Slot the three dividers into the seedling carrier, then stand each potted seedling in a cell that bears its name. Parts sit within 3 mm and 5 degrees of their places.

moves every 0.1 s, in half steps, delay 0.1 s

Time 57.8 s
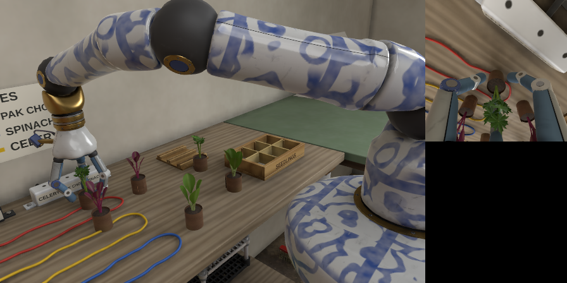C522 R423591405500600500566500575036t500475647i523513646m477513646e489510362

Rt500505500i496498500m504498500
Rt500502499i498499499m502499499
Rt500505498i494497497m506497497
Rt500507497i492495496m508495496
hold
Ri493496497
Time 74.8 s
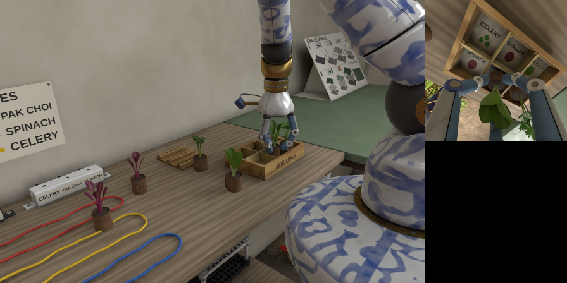C522 R535587447500600500566500576028t500478645i520510645m480510646e524470387

R502500501t500504499i496498499m504498498
R500502500t500501500i499499500m501499500
R500502500t500499500i501500500m499500500
Rt500499500i501501500m499501500
Rt500498500i501501500m498501500
Ri501501500
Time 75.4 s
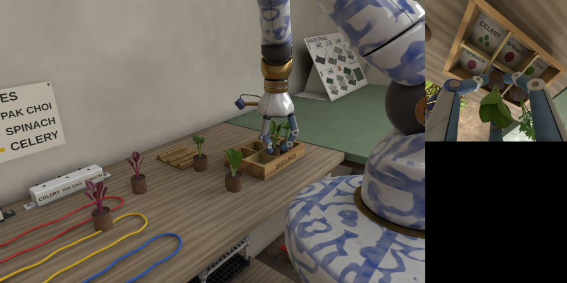C522 R535587447500600500566500576032t500476646i522510646m479511646e524470387

R500498500
hold
R500498500t500499500i501501500m499502500
Rt500498500i501502500m498502500
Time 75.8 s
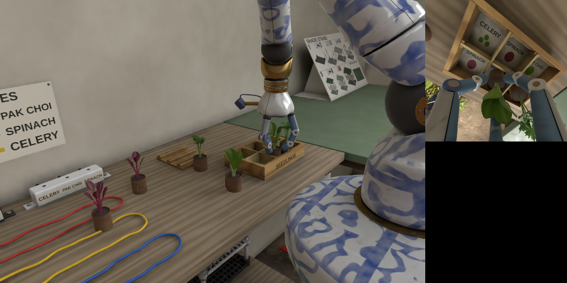C522 R535587447500600500566500576035t500474646i523511646m477512646e524470387

hold
Rm499501500
R500498500t500496501i503503501m497502501
R500488500t500492501i507505501m494504501
R500472500m494504500
R500448500t500496500e509482471
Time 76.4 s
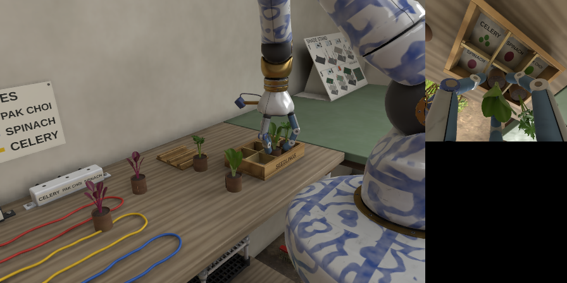C522 R535585447500600500566500576047t500468647i527516647m473515647e525469385

R501424498
R499406497
R493400497
R462420488
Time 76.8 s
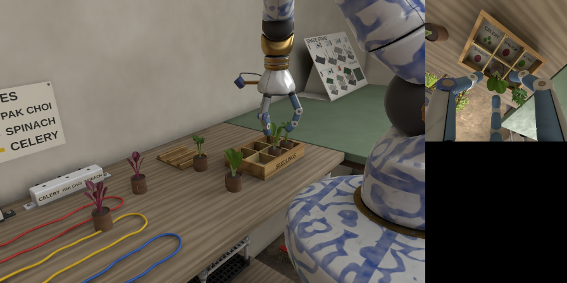C522 R534568447499600501565500576053t500465647i530517647m470517647e531462376

R426448476
R403472468e477506459
R398490466
R396500465
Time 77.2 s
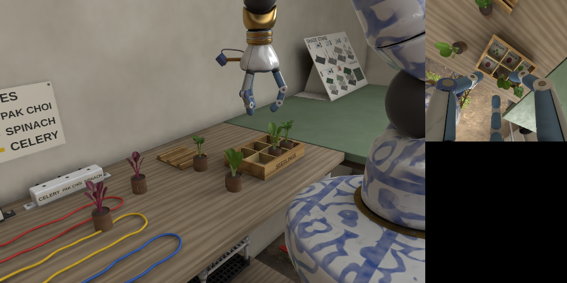C522 R521558443500600501566500576053t500465647i530518647m470517647e529461369

R396506465
R398506464
R398506466
R396506465
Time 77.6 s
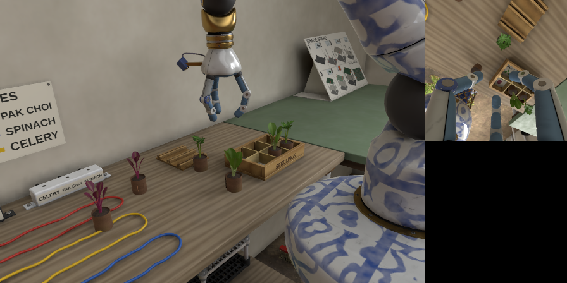C522 R496559434501600500566499575053t500465647i530518647m470517647e520467362

R398506466
R398506464e457536484
R398508466
R399510466
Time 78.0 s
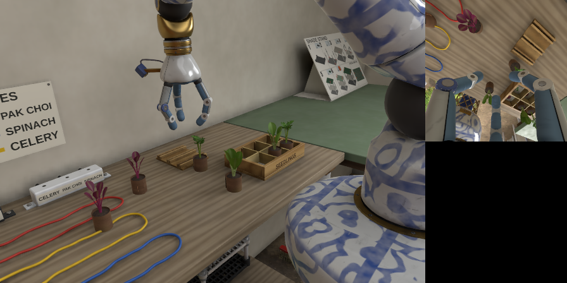C522 R473561426501600500566499575054t500465647i530518647m470517647e510475359

R403512468
R419514472499500502500
R438518479
R460518487
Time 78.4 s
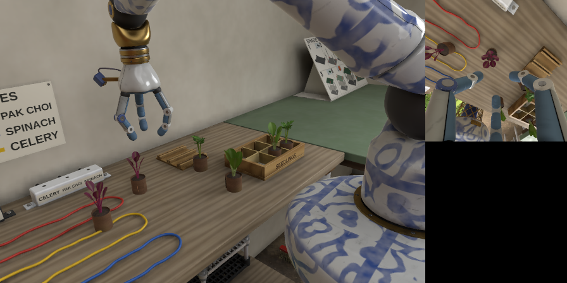C522 R454564420501600500566499575054t500465647i530518647m470517647e503483359

R479516494
R492512499
R497506501
R500502500
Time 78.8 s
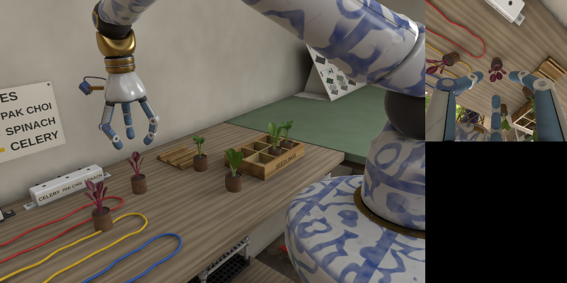C522 R449567419500600500566500575054t500465647i530518647m470517647e502485359

hold
hold
hold
R499510504
R498524506
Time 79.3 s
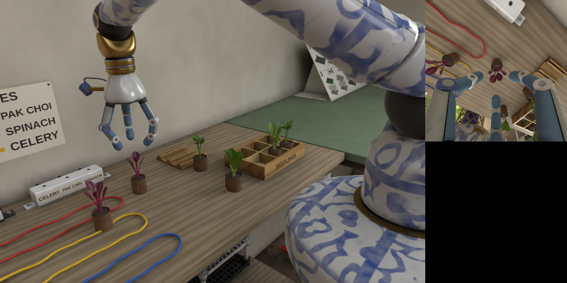C522 R449567419500600500566500575054t500465647i530518647m470517647e501485359

R499546504
R499564502e480528501
R498574499e478534500
R500574500e482532504
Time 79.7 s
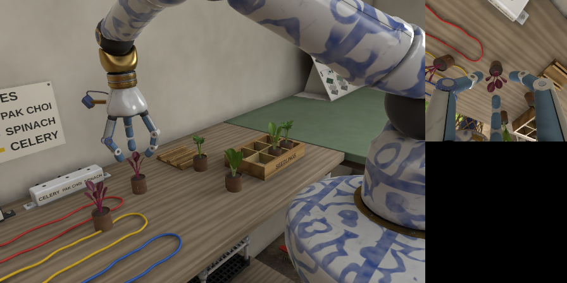C522 R449578419500600500566500575054t500465647i530518647m470517647e498491360

R500558500499500502500e485524505
R500538500e490516503
R500522500
R502510501
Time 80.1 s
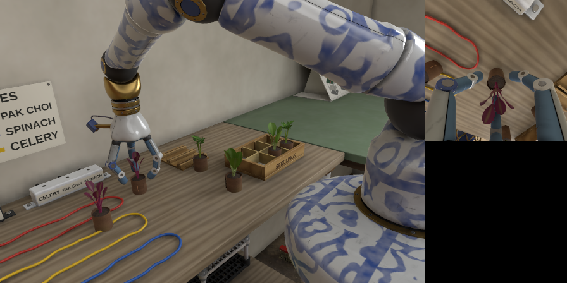C522 R449590419500600500566500575054t500465647i530518647m470517647e495495361

hold
R500500500
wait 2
Rt500503500i497498500m502499500
Rt500509500i492495500m507496500
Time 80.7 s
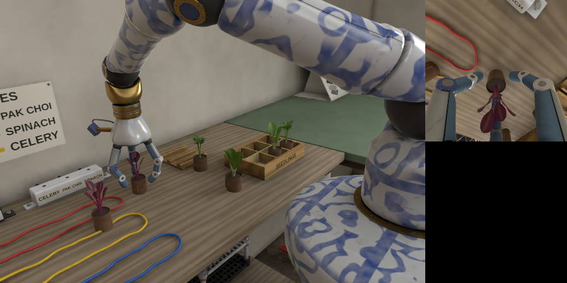C522 R449591419500600500566500575053t500465647i530517647m470517647e495495361

Rt500512500i489494500m510494500
Rt500512500i489494500m510494500
Rt500506500i495497500m505497500
Rt500502499i498499499m502499499
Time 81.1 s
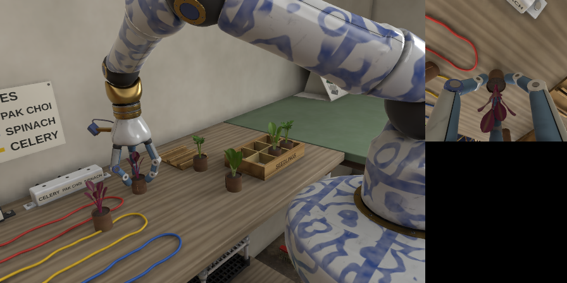C522 R449591419500600500566500575032t500477647i520512648m478513647e495495361

Rt500504498i494496497m506496497
Rt500507496i490494495m510494495
Rt500507497i491495496m509495496
hold
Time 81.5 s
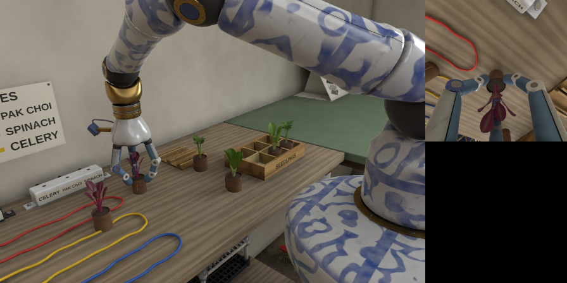C522 R449591419500600500566500575030t500478646i519511647m479512646e495495361

R500498500
R500486500500498500500
R502470501500496500500
R506446502500492500500t500504499i495497498m505497498
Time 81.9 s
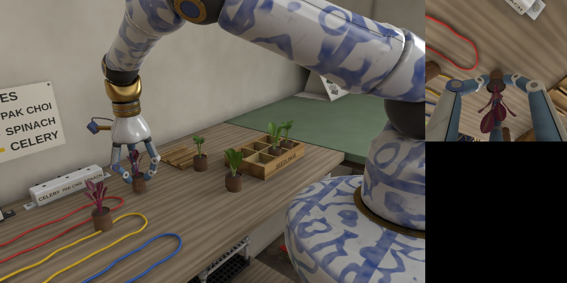C522 R449588419500600500565500576029t500478646i519511646m479512646e496494361

R513424505500486500500
R529412513500482500500
R547410524500480500500i494496497m506497498
R566424535501478498500t500505498m507497498e540450508
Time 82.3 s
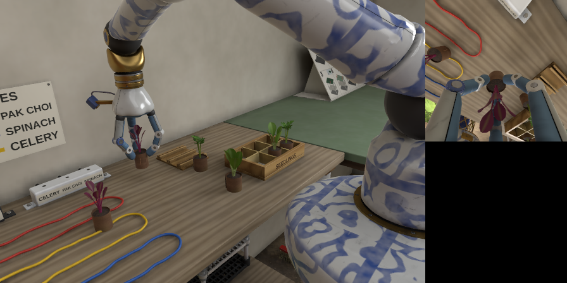C522 R453572421499600500556501583029t500478646i519511646m479512646e501486360

R580442543499478497500i493495497e538456512
R591462547499480497500t500506497m508496497
R597476549501480498500
R597484549501478498500
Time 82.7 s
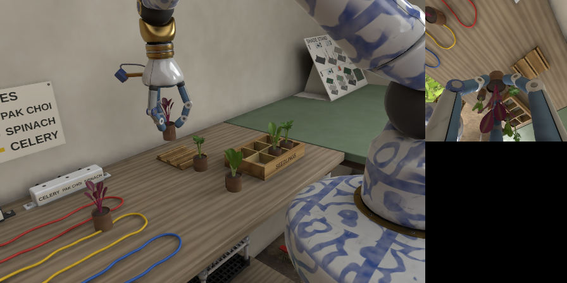C522 R474561432500600500540500591028t500479646i519511646m480512646e512473365

R599488550500478500500t500505498i492496497
R601488551500478500500
R599488550501480498500e533480527
R596488551501480498500
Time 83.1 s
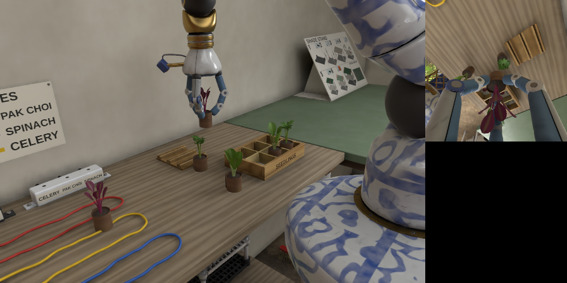C522 R492558441499600500526501596028t500479646i519511646m480512646e520468370

R596490551501478498500
R597492549501478498500
R594498546501480498500
R577506540501484498500
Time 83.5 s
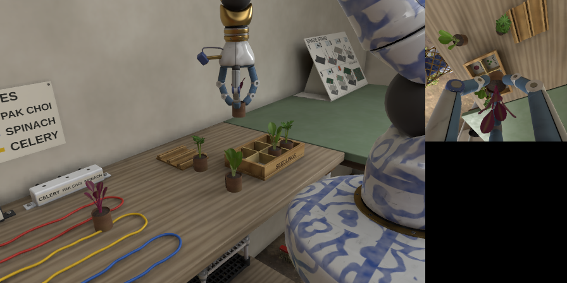C522 R516557453499600500509500600028t500479646i518511646m480512646e529464379

R557512530501488498500
R532514516t500504499i495496498m506497498
R512512507t500503499i496497498m505498498
R502506501
